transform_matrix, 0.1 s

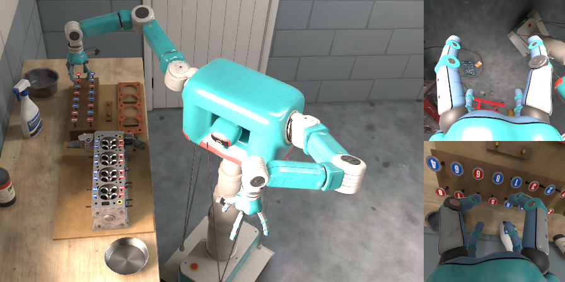R 125 -749 207, 1 1 -100, 99 15 1, 64, tips 0 -39 123, 38 0 123, 0 39 123, -38 0 123. L 460 277 310, 0 0 -100, 0 -100 0, 126, tips 0 73 123, 73 0 123, 0 -73 123, -73 0 123. Base. Camera 1300 597 1441, -64 -36 -68, -54 84 8
right matrix: -0.145 0.989 0.013 0.125 0.989 0.145 0.009 -0.749 0.007 0.014 -1.000 0.207; gripper: 0.064; thumb: 0.000 -0.039 0.123; index: 0.038 0.000 0.123; middle: 0.000 0.039 0.123; ring: -0.038 0.000 0.123
left matrix: 1.000 0.001 -0.001 0.460 0.001 -1.000 -0.001 0.277 -0.001 0.001 -1.000 0.310; gripper: 0.126; thumb: 0.000 0.073 0.123; index: 0.073 0.000 0.123; middle: 0.000 -0.073 0.123; ring: -0.073 0.000 0.123
base: 0.000 0.000 0.000

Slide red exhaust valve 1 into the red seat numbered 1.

right matrix: -0.015 1.000 0.013 0.089 1.000 0.015 -0.005 -0.801 -0.006 0.013 -1.000 0.192; gripper: 0.065
